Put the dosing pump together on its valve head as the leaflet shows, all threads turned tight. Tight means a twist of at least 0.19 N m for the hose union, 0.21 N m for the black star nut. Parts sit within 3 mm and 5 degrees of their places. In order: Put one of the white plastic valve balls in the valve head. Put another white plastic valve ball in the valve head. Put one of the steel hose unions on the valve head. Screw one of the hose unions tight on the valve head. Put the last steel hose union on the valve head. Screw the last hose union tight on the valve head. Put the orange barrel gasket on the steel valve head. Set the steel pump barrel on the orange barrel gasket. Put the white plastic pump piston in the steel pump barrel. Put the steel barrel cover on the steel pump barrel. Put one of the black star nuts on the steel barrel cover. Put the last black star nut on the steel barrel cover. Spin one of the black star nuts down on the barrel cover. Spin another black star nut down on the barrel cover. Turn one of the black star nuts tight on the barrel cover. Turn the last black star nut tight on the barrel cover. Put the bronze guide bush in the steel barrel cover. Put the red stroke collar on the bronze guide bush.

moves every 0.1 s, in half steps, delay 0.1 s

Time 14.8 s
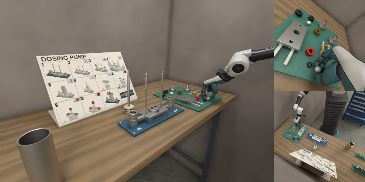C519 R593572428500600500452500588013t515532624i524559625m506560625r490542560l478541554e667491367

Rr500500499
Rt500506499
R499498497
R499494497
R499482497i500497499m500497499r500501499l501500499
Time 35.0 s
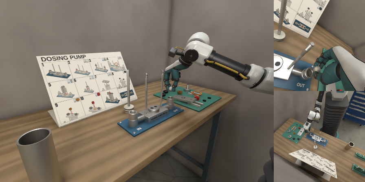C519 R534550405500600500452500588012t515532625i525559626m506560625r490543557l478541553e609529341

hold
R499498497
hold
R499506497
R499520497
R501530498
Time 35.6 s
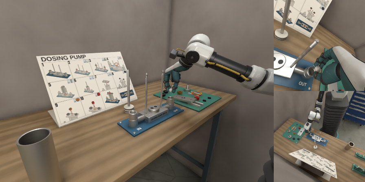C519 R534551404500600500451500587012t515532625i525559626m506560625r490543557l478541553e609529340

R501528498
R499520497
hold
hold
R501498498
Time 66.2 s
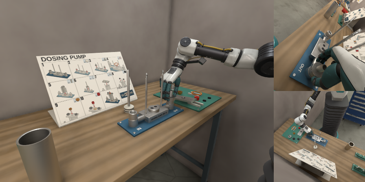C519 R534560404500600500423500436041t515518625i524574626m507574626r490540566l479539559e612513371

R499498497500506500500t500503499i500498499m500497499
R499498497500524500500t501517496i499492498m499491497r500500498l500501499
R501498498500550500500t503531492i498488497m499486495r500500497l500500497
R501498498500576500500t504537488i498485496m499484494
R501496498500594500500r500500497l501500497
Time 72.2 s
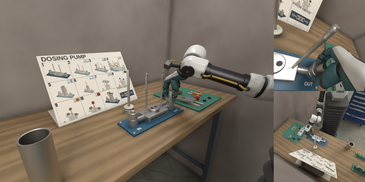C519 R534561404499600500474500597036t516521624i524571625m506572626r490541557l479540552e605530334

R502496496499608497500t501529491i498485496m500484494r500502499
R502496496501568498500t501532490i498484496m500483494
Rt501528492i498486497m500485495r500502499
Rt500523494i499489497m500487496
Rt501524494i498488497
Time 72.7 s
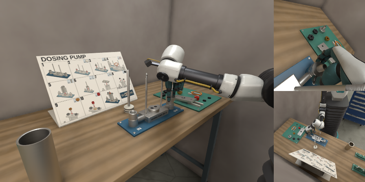C519 R534561405500600501543499590036t516521624i524571625m506573626r490543556l478541551e587527333

Rt501526493i498487497m499486495
Rt500513498i499494499m499493498
R500496496498494499500t500500499i500501500m500501500
R502496495498480499500t500498500i500502500m500502500
R502496496500460500500t500496500i500504500m500504500
R502496496500432500500t499495500i500504500m500504500r500498502l500499501
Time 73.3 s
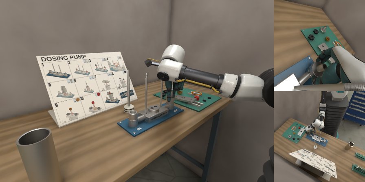C519 R534560404500600500538500592040t516519624i524574626m506575626r490543555l478541551e588527333

R501496498500404500500t499497500r500499504l500499503
R501498498500388500500t499499500i500501500m500500499r500498507l501497504
R501496498500382500500t500501500l501499505
R499496497499382502500i500499500r500499503
R498496499499382502500t500501500r500500502l500500502
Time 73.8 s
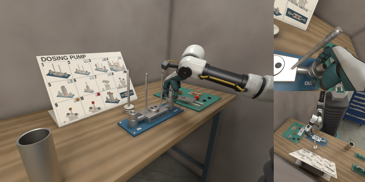C519 R535561404501600500461500592047t515516624i524578626m506577625r490541562l479539555e607530336

R498496499499386502500r500500502l500500502
R499496497499390502500
R499496497499390502500r500500502l500500502
R499496497499394502500
R498496499498396499500r500499501
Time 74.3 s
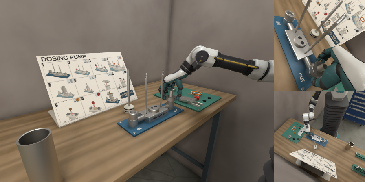C519 R535561404501600501402500519046t515516624i524577626m506577625r490541565l478539559e625520358

R498496499498394499500
R498494499497394501500
R498494499497424501500
R499494497497464501500
hold
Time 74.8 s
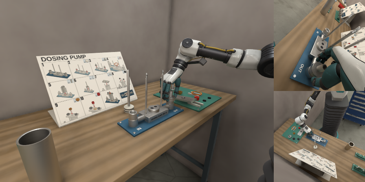C519 R534560404500600501420500439046t515516624i524577626m506577625r490540566l478539559e613513371

R502496496500500500500
hold
Rt500510500i500494500m500491500
Rt500511500m500490500
R498498499500504500500t500499500i500494500m500496500
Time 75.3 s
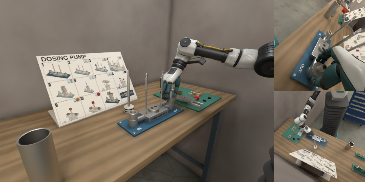C519 R535560404500600500423500436043t515518624i524575626m506575625r490540566l478539559e612513371

Rt500502500i499499500
R501498498500516500500t500513497i499495499m500494498r500500499l501500499
R501498498500540500500t502527493i498489497m500489496r500500497l501500497
R501498498500566500500t503538488i498483495m499483494
R501496498502586501500t504536488r500500497l501500497
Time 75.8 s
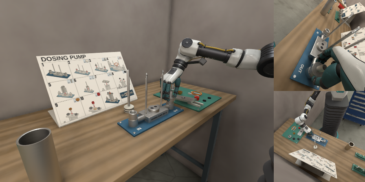C519 R534561404500600500415500447037t515519624i524571625m506572625r490540565l479539558e615514370

R499496497502600501500t503529491i498486496m499485495r500500497l501501497
R499496497500606500500t502524493i499488497m500487496
R499496497500608500500t502525493i499487497r500500497l500500498
R498496499500606500500t503528492i498486496m500485495r500500497l500500498
R501496498501606498500t503532490i498484496m499483494l500500498
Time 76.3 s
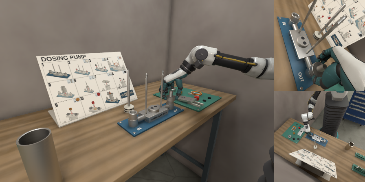C519 R534561404500600500404500527036t515521624i524571625m506573625r491540560l479540554e625521357

R501496498501610498500t504534488i498483495m499482493r500501498l500501498
R501496498501614498500
R501496498501616498500t503534489l500501499
R501496498501618498500r499501499l500501499
R502496496499618497500
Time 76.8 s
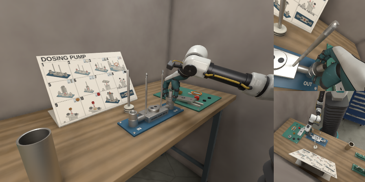C519 R534561404499600500466500594036t516521624i525571625m506572625r491541557l479541552e607530335

R502496496499616497500t503532489m500483494r499501499
R502496496501586498500t503530491i497484496m500484495r500502499
R502496496501542498500t503531490
Rt503530491i497485496
Rt504531490m499483494
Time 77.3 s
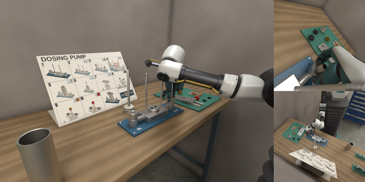C519 R534561405500600501543499590036t515521624i524571625m507573625r490543556l478541551e587527333

hold
Rt502521495i498489498m499489497
R502496495498496499500t500505499i500497499m500497499
R502496495498488499500t500498500i500501500m500501500
R502496496500468500500t500496500i500503500m500503500
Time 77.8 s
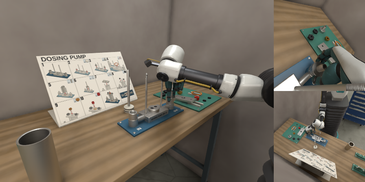C519 R534561404500600500542499591038t515520624i525573625m507574626r490543556l478541551e587527333

R502496496500446500500t499494500i500505500m500505500r500499501l500500501
R502498496500420500500t499496500i499504500r500498504l500499503
R501498498500400500500t500499500m500501500l501497504
R501496498500392500500t500501500i499500500r500499507l501498505
R500496500500390500500t500502500i500499500l500499503
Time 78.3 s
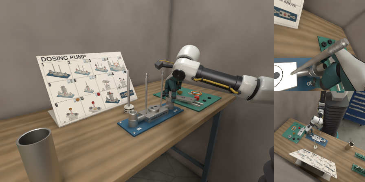C519 R535561404501600500482500598048t515515624i524578626m507578626r490541560l479539554e600530332

R498496499499390502500m500499500r500500504l500500502
R499496497499402502500r500500502l500500502
R499494497499440502500r500500502
R499496497l501500502
hold
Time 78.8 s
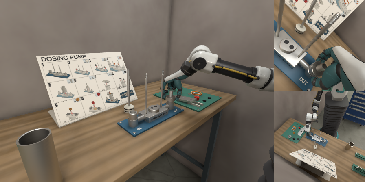C519 R535560404500600500421500561045t515517624i524577626m506577626r490540565l478539558e620527346

Rl500500501
R499498497
hold
Rt500508500i500495500m500494500
Rt500510500
R498498499500502500500t500505500i500494500m500499500
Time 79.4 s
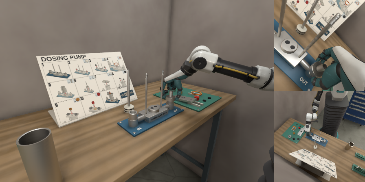C519 R535561404500600500421500561043t515518624i524576626m506576626r490541566l478539559e620526347

R499498497500504500500t501507498i499496499m500495498
R499498497500508500500t502520495i499490498m499489496r500500497l501501498
R501498498500518500500t503529492i498486497m499485495
R501496498501526498500t503526493i499487497m499486496r500500497l501501497
R500496500501534498500t504529491i498486496m500485495r500500497
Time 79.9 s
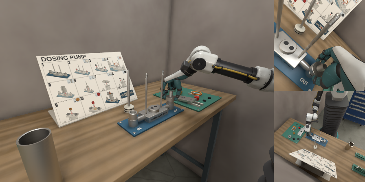C519 R534561404499600500425500566037t514521624i524573625m506574625r490541564l479540558e619527345

R498496499500538500500t505532490i498484496m500483495l500500498
R501496498502540501500t506532489i497484496m500483494r500500497l500500498
R501496498502536501500t508532489r500500497l500500498
R501496498501524498500t509532489l500501498
Rt510532489r500501497l500501498
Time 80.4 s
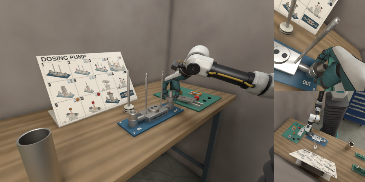C519 R534561404499600500448499585036t511522624i525573625m507574625r490541560l479540554e612529338

hold
hold
R501496498500516500500t511532489m498483494r499501499l500501498
R501496498500532500500
R501496498500540500500
